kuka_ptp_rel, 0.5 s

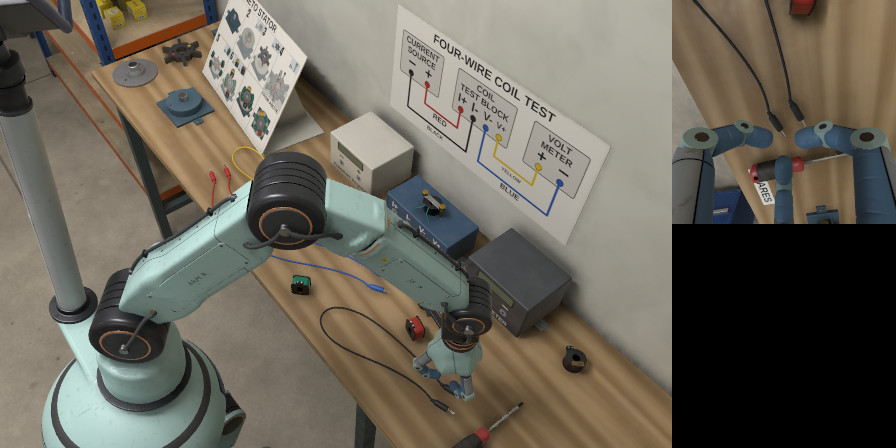R joints 39 33 96 8 45 -2, 395 -334 83, 0 0 -100, 74 -68 0, 25, tips 0 -21 133, 18 10 132, -18 10 132. Torso joints 265. Base. Camera -86 -629 1173, 38 51 -77, 80 -60 0

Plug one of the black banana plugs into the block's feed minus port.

PTP_REL {A1 -0.55, A2 0.63, A3 0.13, A4 0.04, A5 -0.58, A6 0.58}
